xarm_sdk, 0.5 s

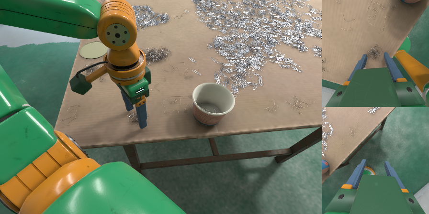R 425 -181 154, 27 -2 -96, -8 -100 0, 57. L 252 243 25, 0 1 -100, -25 -97 -1, 52. Camera 109 47 379, 46 37 -81, 63 -77 0
right.set_servo_cartesian([425.1, -181.1, 153.7, 180.0, -15.9, -4.5])
right.set_gripper_position(601)
left.set_servo_cartesian([251.9, 243.3, 24.6, -179.6, 0.2, -14.6])
left.set_gripper_position(553)

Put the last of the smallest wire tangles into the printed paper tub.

right.set_servo_cartesian([425.0, -181.2, 153.7, 180.0, -16.0, -4.6])
left.set_servo_cartesian([252.1, 245.1, 13.5, -179.5, 0.1, -14.6])
